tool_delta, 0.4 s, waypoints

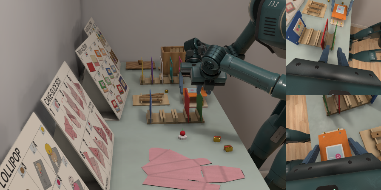R 203 548 1867, -2 76 -65, -100 0 2, 93. L 203 462 1576, -5 71 70, 100 4 3, 26. Base. Camera 597, 0 29 96, 100 2 0

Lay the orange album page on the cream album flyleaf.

R499500501500500500497 L500501509500500500500 B500500500
